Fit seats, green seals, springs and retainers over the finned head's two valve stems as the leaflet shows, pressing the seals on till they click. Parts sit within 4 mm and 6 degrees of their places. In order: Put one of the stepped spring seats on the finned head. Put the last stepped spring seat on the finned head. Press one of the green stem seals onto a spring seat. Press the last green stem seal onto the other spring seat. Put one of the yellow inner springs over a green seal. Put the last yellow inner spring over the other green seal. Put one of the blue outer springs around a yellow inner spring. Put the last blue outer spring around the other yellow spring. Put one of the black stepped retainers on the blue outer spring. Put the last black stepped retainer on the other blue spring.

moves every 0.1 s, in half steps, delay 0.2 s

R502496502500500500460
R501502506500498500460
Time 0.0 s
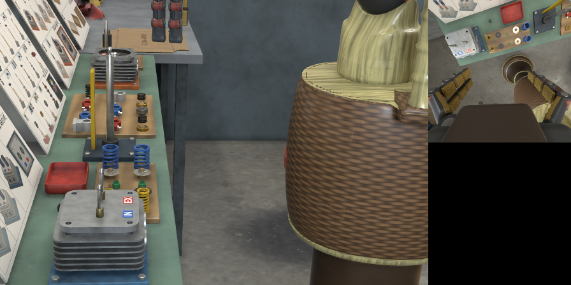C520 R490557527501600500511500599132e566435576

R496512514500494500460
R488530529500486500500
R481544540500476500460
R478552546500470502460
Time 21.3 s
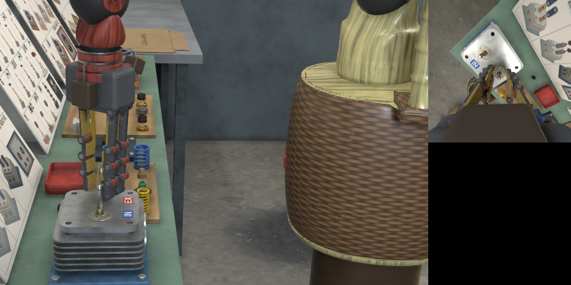C520 R465606490500600500412500548031e527469540

R504502502
R502500502
hold
hold
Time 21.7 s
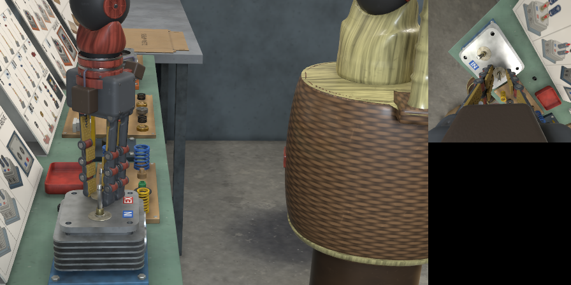C520 R465608490500600500412500548031e527470540

hold
R504496502500500500512
hold
hold
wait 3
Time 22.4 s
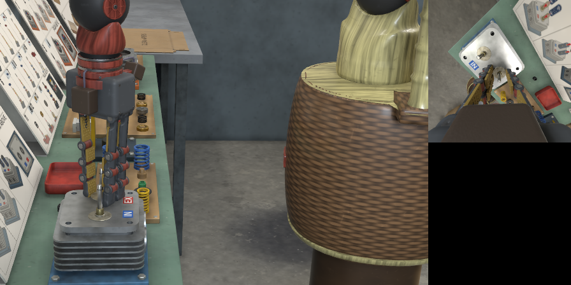C520 R466608490500600500412500548034e527470540

hold
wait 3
R502480500
R502460500500500500480
R502430502
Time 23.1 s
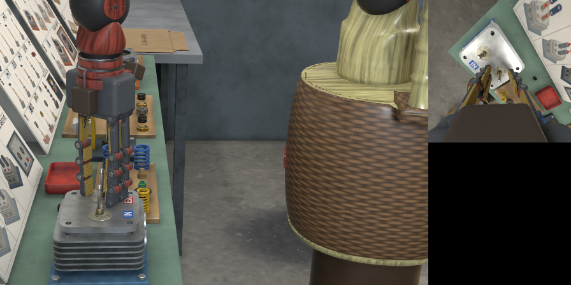C520 R466608490500600500412500548043e527470540

R503414510500502500500
R508420537500510500500
R514444568500520500500
R519472589500528500500
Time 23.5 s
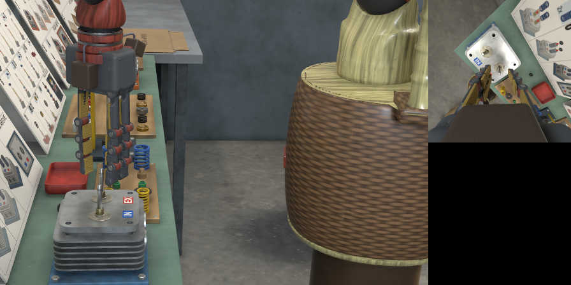C520 R466599490500600500412500548043e530464543

R519488595500532500500
R519496591500536498500
R518498587502536498500
R516496585502536500500
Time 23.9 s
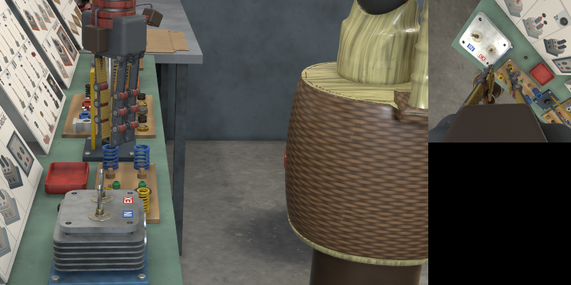C520 R469590506500600499422500563023e536455554

R518498583502536500500
R518502583500536500500
R518510585500536500500
R516530581502534500500
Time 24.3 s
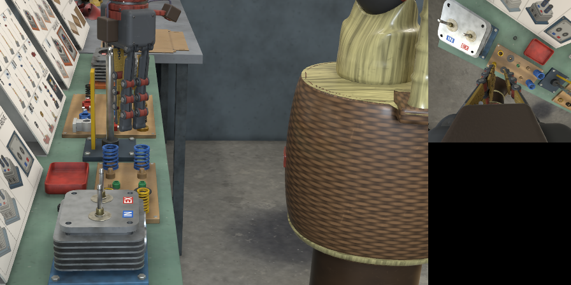C520 R472590523500600499441500581023e539450562

R515550572502532498500
R512570552502526498500
R508578531500520500500
R506574515502512502500
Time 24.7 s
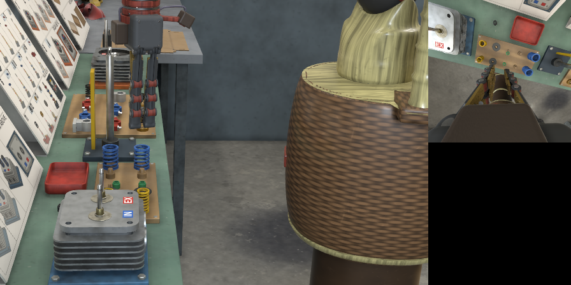C520 R475596539500600499463501593023e539450568

R505558507
R504532500
R504514500
Re479502493
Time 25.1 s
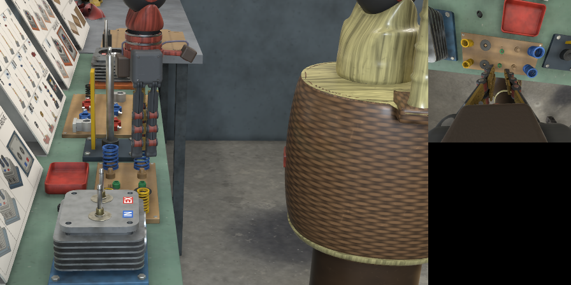C520 R476611543500600500472500596023e531457567

R502500502
hold
R502498502
hold
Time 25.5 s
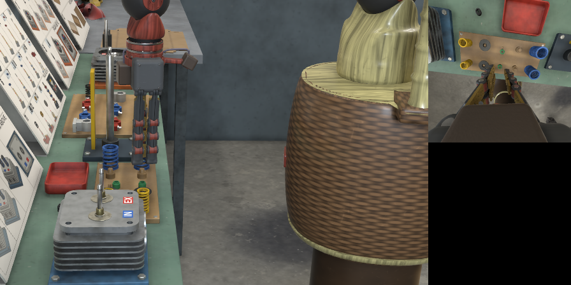C520 R476614543500600500472500596023e530458566

hold
R504514502
R501532504
R503550504
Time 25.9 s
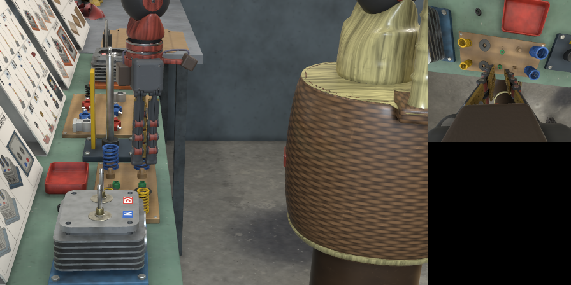C520 R476614543500600500472500596023e529458566

R500552502498500500500
R504540500
R504524502
R504508502
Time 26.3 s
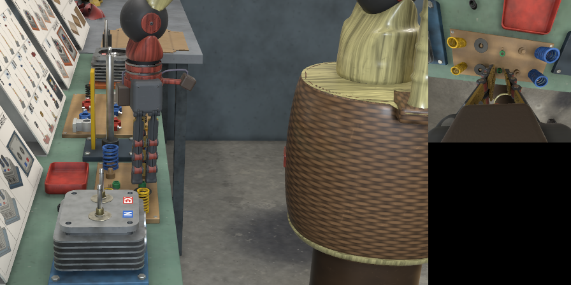C520 R475624544500600500472500596023e524464564

hold
hold
R502496500500500500488
hold
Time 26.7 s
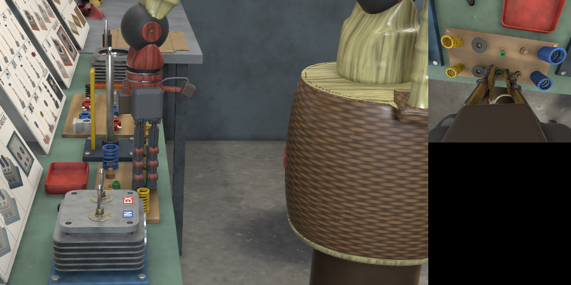C520 R476627544500600500472500596023e522466563

hold
hold
hold
hold
R502498502500500500497
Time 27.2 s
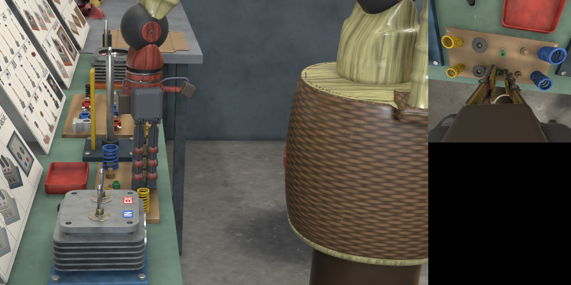C520 R476627544500600500472500596017e522466563

hold
hold
hold
R502482500
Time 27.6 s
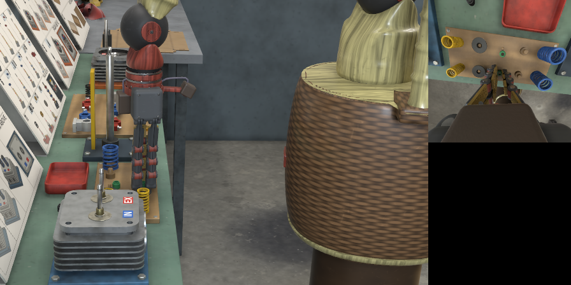C520 R476627544500600500472500596011e522466563

R502462500
R500432500
R502412502
R500394500
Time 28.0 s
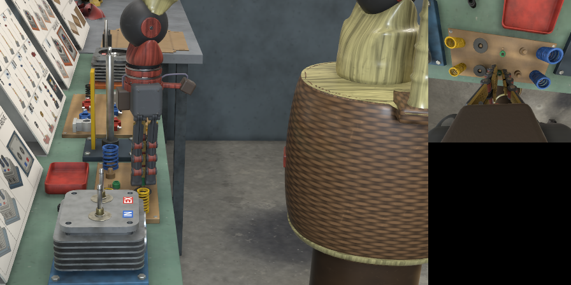C520 R476625543500600500472500596011e524464564

R501390494
R497394473
R494406449
R490432420
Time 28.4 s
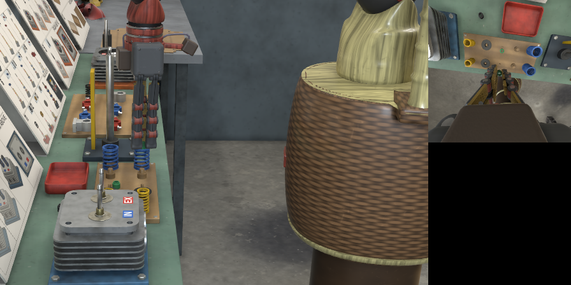C520 R476604543500600500472500596011e535453568

R490460400
R489484390
R489494390
R487496390
